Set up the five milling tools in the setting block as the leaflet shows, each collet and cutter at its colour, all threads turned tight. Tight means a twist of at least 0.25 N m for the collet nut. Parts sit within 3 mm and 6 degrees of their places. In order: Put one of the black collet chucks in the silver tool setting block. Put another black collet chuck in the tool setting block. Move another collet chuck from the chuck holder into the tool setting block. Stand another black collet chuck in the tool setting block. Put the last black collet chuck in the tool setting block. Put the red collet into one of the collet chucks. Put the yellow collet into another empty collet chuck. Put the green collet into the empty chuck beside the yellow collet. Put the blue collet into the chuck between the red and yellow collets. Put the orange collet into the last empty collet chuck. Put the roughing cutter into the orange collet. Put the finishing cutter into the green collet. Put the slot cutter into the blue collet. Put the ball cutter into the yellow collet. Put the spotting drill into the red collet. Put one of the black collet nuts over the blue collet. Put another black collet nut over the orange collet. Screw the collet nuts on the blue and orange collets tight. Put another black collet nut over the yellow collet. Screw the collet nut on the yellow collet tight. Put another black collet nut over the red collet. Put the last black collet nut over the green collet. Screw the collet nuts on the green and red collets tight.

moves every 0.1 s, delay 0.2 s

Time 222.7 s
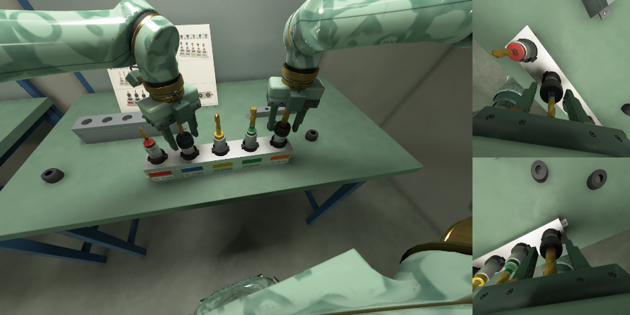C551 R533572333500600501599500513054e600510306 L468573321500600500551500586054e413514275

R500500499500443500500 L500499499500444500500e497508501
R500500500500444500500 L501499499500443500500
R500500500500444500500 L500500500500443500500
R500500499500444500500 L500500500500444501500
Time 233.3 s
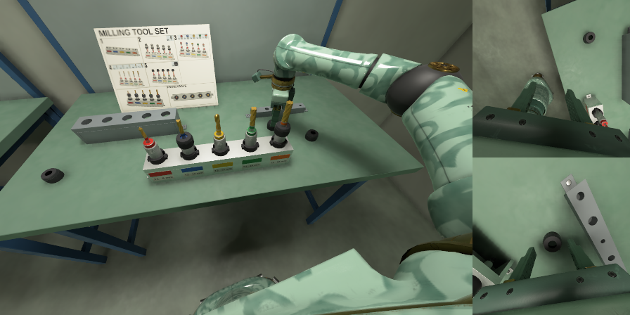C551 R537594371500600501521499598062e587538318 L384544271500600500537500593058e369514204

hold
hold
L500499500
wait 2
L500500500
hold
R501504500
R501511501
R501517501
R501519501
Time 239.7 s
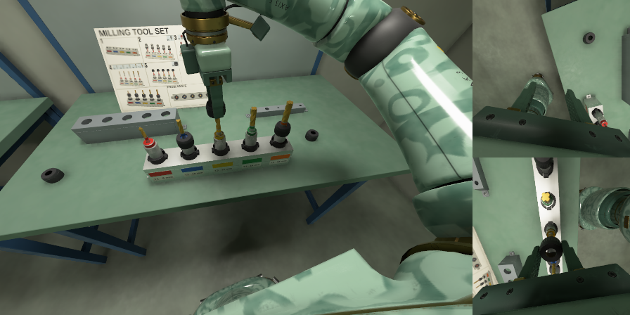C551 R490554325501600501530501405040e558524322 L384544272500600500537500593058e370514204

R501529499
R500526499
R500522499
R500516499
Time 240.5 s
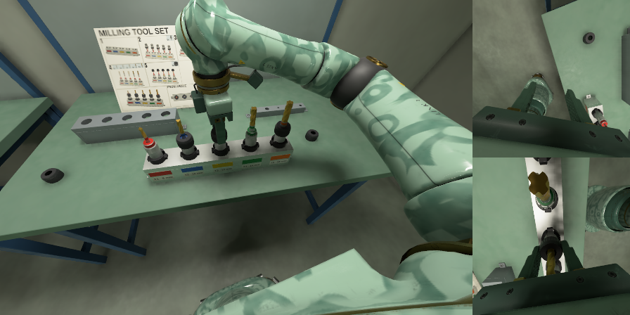C551 R489572326500600501530501405040e559538323 L384544272500600500537500593058e370514204

hold
hold
R500502499500523500500
R500502499500546500500
R500502499500556500500
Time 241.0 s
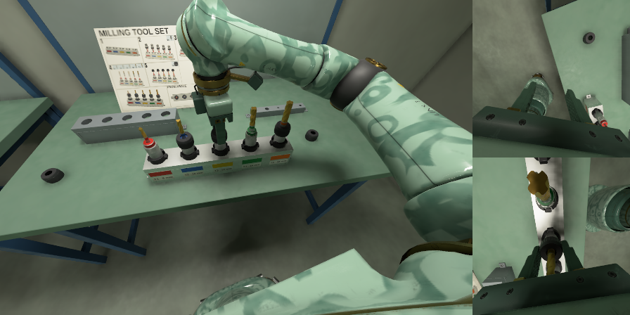C551 R489572326500600501527501404040e559537323 L384544272500600500537500593058e370514205

R501502499500557499500
R501502499500558499500e503483498
R501502499500558499500
R500502499500557499500
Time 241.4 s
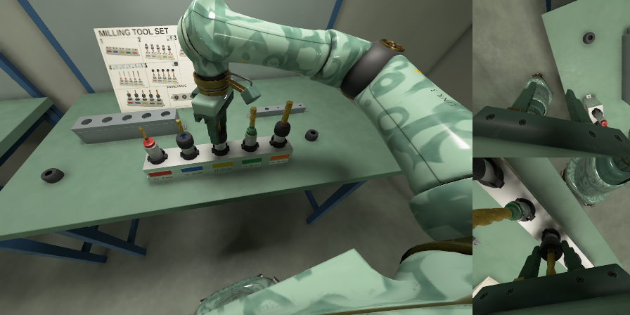C551 R489572326499600501449501414040e561529323 L384544272500600500537500593058e370514205

R500502499500557499500
R500502499499557500500
R501502499499558500500
R501502499500558499500
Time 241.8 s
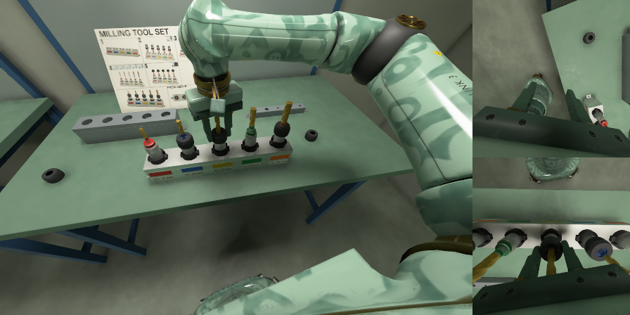C551 R489573326499600501402500480040e562521322 L384544272500600500537500593058e369514205

R500502499500557499500
R500502499499557500500
R500502499499558500500
R500502499499558499500e496477491
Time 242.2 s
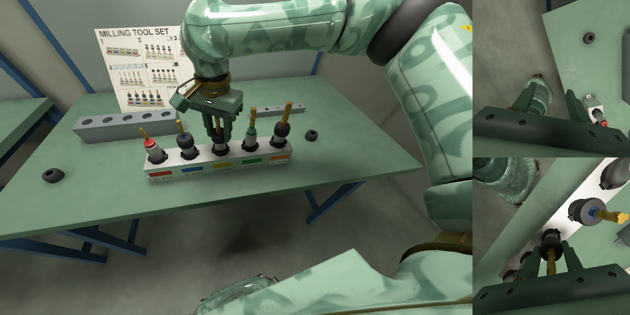C551 R489573326499600501419499559040e561512319 L384544272500600500537500593058e369514205

R500502499499558499500
R500502499500557499500
R501502499500557499500
R501502500499558500500
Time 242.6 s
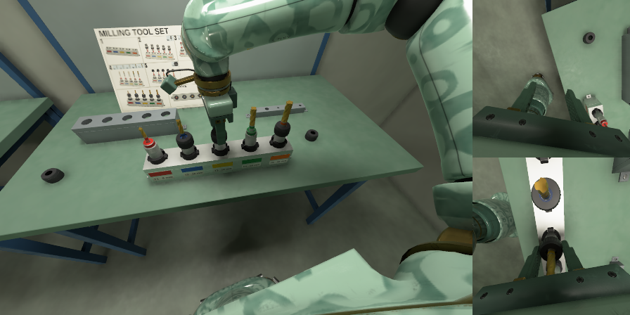C551 R489572326499600501490499599040e560502315 L384544272500600500537500593058e369514205

R500502500499558500500e494488493
R500502500500558500500e497498499
R500502500500557500500e499500500
R500502500499557500500e498500500
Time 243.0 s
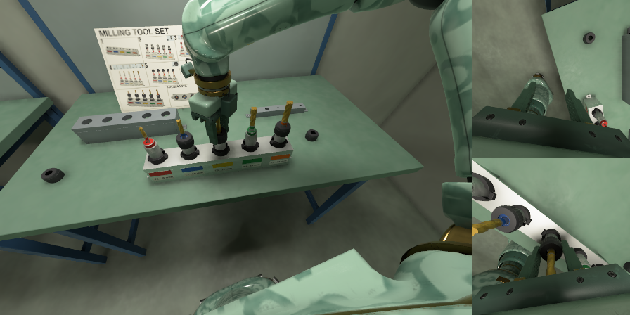C551 R489572326500600501567499574040e558497312 L384544272500600500537500593058e370514205

R500502500499554500500e499502501
R501502500500535500500
Re501503502
hold
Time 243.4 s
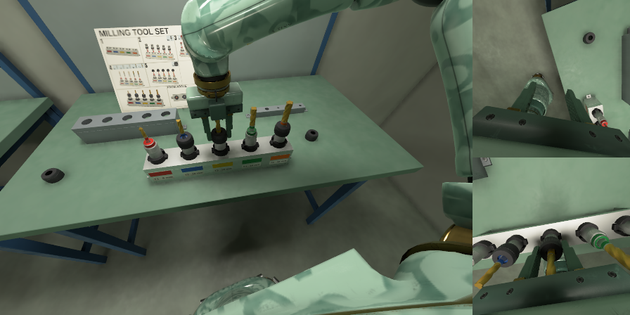C551 R489572326500600501600500506040e557497312 L384544272500600500537500593058e370514205

hold
R500502500500501500514
hold
R500501500500500500500
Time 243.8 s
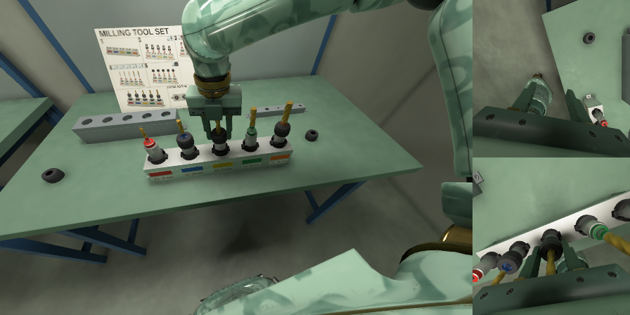C551 R490573326500600501600500502040e558498313 L384544272500600500537500593058e370514205

hold
R501499499500496500500
R501500499500477500500
R500500500500456500500
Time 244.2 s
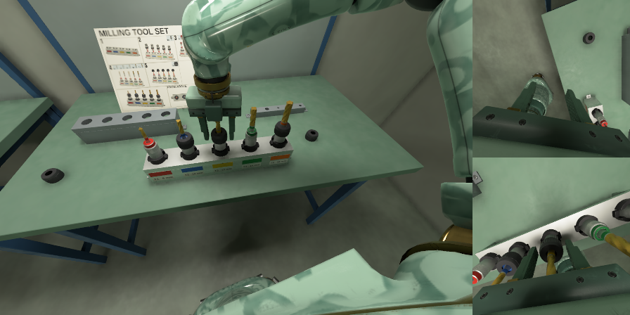C551 R489573326500600501600500502054e558498313 L384544272500600500537500593058e370514205

R500500500500446500500
R500499500500444500500
R501499499500443500500
R500500499500443500500
